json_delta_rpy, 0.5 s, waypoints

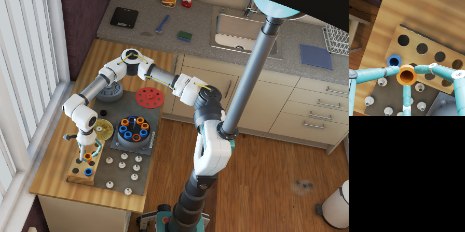R 540 -77 167, 1 0 -100, -27 -96 -1, 32, tips 0 -22 198, 19 11 199, -20 11 199. Base. Camera 387 828 1610, -14 -62 -77, -99 5 14

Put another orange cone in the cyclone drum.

{"arm": {"position": {"x": -169.1, "y": -128.9, "z": 20.1}, "rotation": {"roll": 0.0, "pitch": 0.6, "yaw": -12.0}, "grip": 0.10, "thumb": {"thumb_x": 0.0, "thumb_y": 16.9, "thumb_z": -5.1}, "index": {"index_x": -24.6, "index_y": -13.2, "index_z": -9.0}, "middle": {"middle_x": 23.5, "middle_y": -13.4, "middle_z": -9.5}}, "base": {"forward": -0.1, "left": 0.0, "turn_left": 0.0}}
